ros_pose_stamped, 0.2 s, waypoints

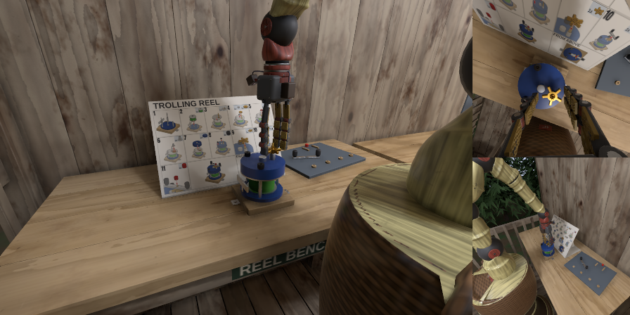R 426 5 163, 0 1 -100, 19 -98 -1, 58. Camera 9 408 361, 77 -52 -38, -56 -83 -1
pose: {position: {x: 0.4257, y: 0.0048, z: 0.1630}, orientation: {x: -0.995, y: -0.097, z: 0.000, w: 0.003}}
gripper: {position: 0.0583}

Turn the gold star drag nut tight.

pose: {position: {x: 0.4248, y: 0.0049, z: 0.1634}, orientation: {x: -0.960, y: -0.281, z: -0.003, w: 0.002}}
